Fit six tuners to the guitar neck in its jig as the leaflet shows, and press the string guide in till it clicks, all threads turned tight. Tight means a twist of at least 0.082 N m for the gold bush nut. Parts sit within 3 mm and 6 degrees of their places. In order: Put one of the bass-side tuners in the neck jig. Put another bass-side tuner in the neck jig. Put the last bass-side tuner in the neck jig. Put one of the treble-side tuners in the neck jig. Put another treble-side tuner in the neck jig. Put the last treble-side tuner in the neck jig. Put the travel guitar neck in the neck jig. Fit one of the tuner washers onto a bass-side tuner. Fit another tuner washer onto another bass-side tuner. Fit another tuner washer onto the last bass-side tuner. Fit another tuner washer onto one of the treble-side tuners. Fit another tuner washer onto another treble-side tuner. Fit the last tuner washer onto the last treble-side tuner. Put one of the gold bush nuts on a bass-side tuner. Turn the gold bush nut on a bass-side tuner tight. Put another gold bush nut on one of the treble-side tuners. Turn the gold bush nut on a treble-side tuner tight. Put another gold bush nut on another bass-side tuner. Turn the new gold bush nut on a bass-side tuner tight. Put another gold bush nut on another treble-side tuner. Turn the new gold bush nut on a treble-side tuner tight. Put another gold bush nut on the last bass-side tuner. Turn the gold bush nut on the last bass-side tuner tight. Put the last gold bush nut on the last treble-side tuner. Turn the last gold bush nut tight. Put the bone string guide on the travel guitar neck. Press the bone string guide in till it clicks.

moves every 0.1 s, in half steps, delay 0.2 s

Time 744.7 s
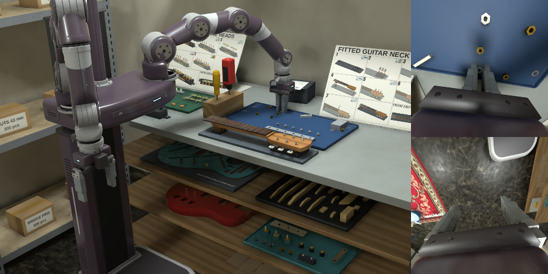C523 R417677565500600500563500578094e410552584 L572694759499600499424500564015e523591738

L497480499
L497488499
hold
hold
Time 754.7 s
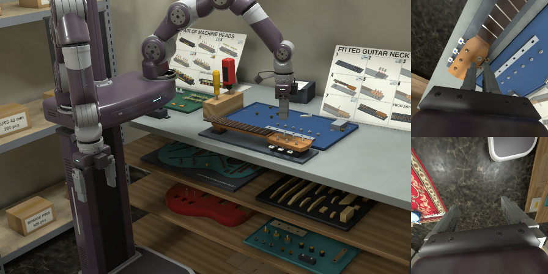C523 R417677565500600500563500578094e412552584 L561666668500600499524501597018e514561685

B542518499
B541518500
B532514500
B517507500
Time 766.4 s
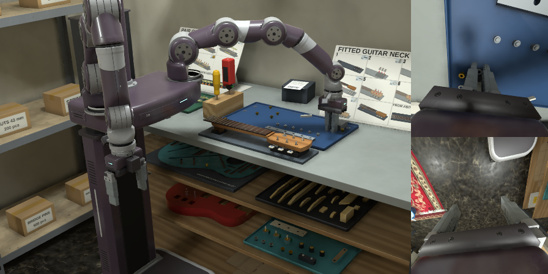C523 R440677559500600500563500578094e433552578 L610695700499600500425499566014e554596701

hold
L498502501500500500500
hold
hold
hold
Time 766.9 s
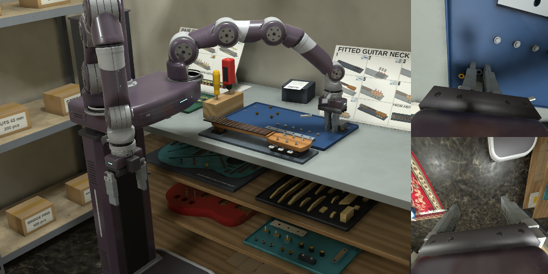C523 R440677559500600500563500578094e433552578 L610695700499600500424499566018e554596701

hold
hold
L498504501500500500496
hold
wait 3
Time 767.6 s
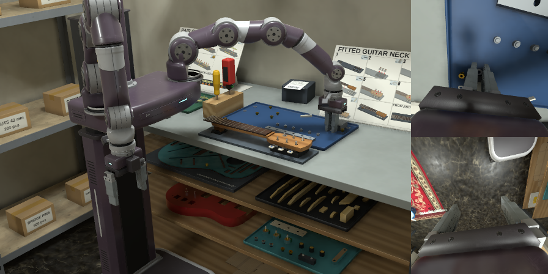C523 R440677559500600500563500578094e433552578 L610695700499600500424499566015e554597701

L499504503
hold
L499508503
L497512502498500501500
L497514502499500503500
L497514502502500503500
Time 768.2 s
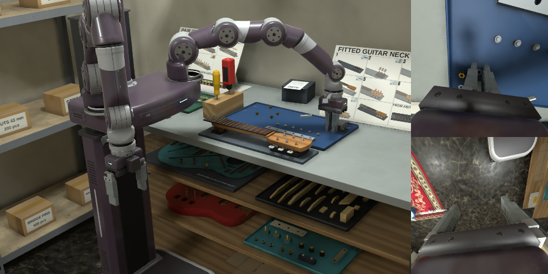C523 R439677559500600500563500578094e433552578 L610695701499600500425499566015e554597701

L497514502503500501500
hold
L494514501502500499500
L494514501502500499500
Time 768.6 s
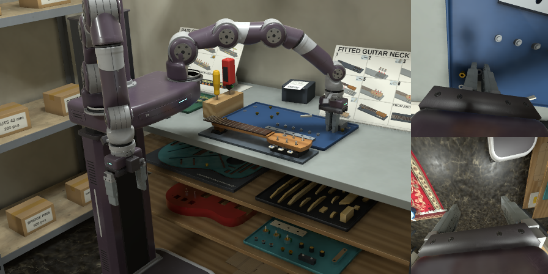C523 R439677558500600500563500578094e433552578 L611695701499600501424499566015e555598701

L494514501499500498500
hold
L497514502498500501500
L497514502497500502500
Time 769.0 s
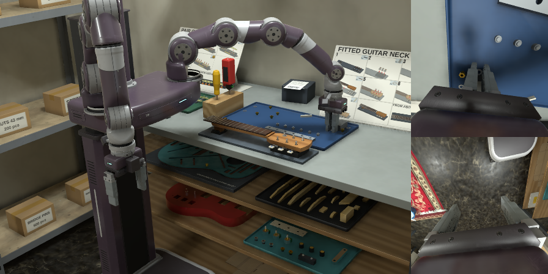C523 R439677558500600500563500578094e433552578 L610695701501600500424500565015e554596701

L497514502498500501500
L497514502501500502500
L497510502
L498504501500500500500
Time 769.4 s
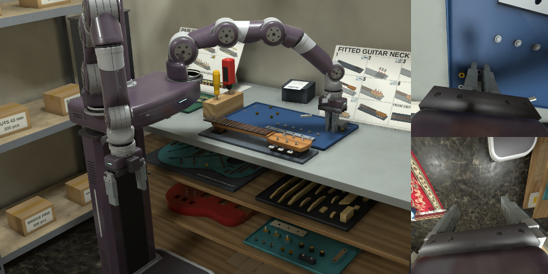C523 R439677558500600500563500578094e433552578 L610695701500600500424500565015e554597701

L498500501
L498496501
L498490501
L498482501
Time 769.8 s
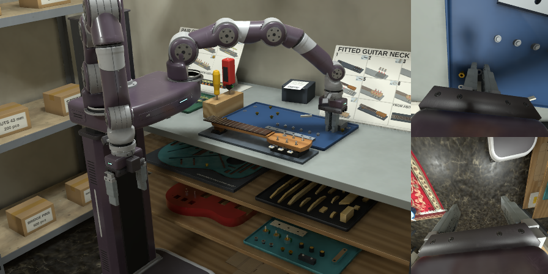C523 R440677559500600500563500578094e433552578 L610695701499600500424499566015e554597701

L496478500
L496480500
hold
hold
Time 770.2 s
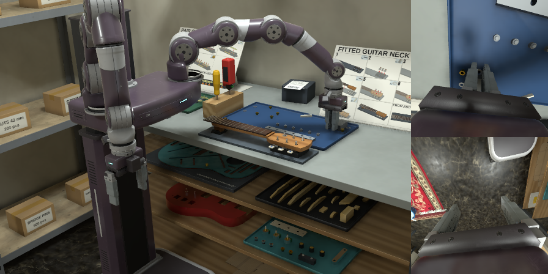C523 R440677559500600500563500578094e433552578 L610691701499600500424500565015e554593701

L500498500
hold
L496498498
L489498493
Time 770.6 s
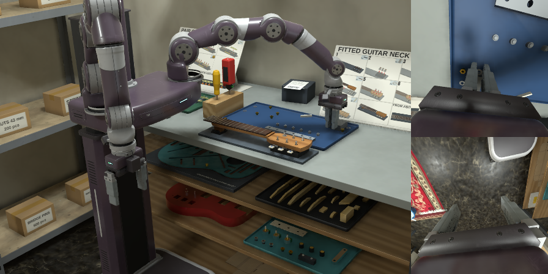C523 R440677559500600500563500578094e433552578 L610691701499600500424499565015e554593701

L481496488
L474496483
L471498482
L471498482
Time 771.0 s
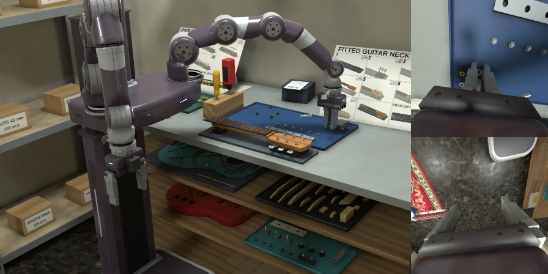C523 R440677559500600500563500578094e433552578 L608691699499600500424500565015e553590699

L473496481
L472496480
L471498482
L471498482
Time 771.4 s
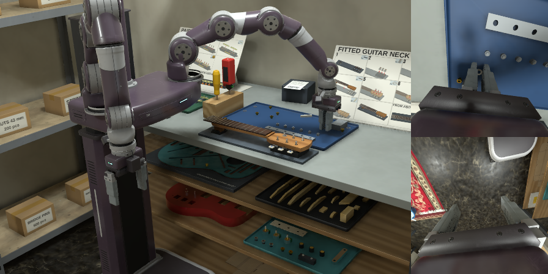C523 R440677559500600500563500578094e433552578 L602690695499600500424500565015e551585697

L473498481
L474498483
L478498487
L489496493
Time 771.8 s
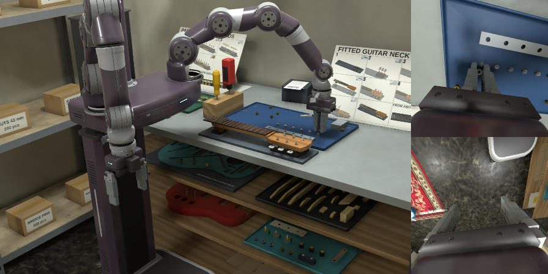C523 R440677559500600500563500578094e433552578 L596690691499600500424500565015e549581694

L493498497
hold
hold
L498502501
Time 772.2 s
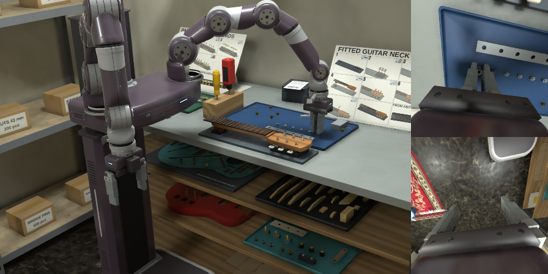C523 R440677559500600500563500578094e433552578 L594690689499600500424499565015e549580694

L497504502
L497504502
L498504501
L500506500
